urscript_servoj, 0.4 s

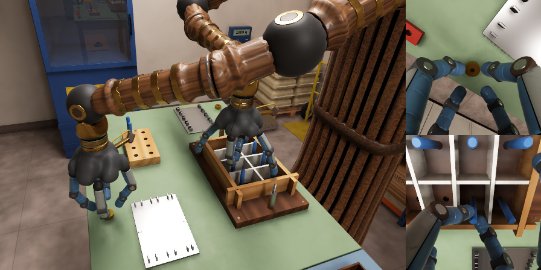R joints 16 62 -106 105 59 -84 50, 471 101 947, 0 0 -100, 71 71 -1, 5, tips 0 -12 178, 117 0 176, 0 12 178, -117 0 177. L joints 13 66 -93 41 76 -71 24, 843 126 906, -1 0 -100, -99 13 1, 41, tips 0 30 179, 31 0 179, 0 -31 179, -31 0 179. Torso joints 543. Base. Camera 829 722 1475, -32 -78 -53, -94 35 5
servoj([0.2744, 1.0785, -1.8466, 1.8301, 1.0216, -1.4618, 0.8717]) # right
rq_move(249) # right
set_thumb([0.000, -0.012, 0.178]) # right
set_index([0.117, 0.000, 0.176]) # right
set_middle([0.000, 0.012, 0.178]) # right
set_ring([-0.117, 0.000, 0.177]) # right
servoj([0.2236, 1.1591, -1.6238, 0.7177, 1.3273, -1.2348, 0.4203]) # left
rq_move(201) # left
set_thumb([0.000, 0.030, 0.179]) # left
set_index([0.031, 0.000, 0.179]) # left
set_middle([0.000, -0.031, 0.179]) # left
set_ring([-0.031, 0.000, 0.179]) # left
set_torso([0.543])
set_base([0.000, 0.000, 0.0000])

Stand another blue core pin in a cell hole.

servoj([0.2754, 1.0769, -1.8476, 1.8287, 1.0188, -1.4603, 0.8707]) # right
rq_move(245) # right
set_thumb([0.000, -0.013, 0.178]) # right
set_index([0.116, 0.000, 0.176]) # right
set_middle([0.000, 0.014, 0.178]) # right
set_ring([-0.116, 0.000, 0.177]) # right
set_ring([-0.030, 0.000, 0.179]) # left
set_base([0.000, 0.000, 0.0002])
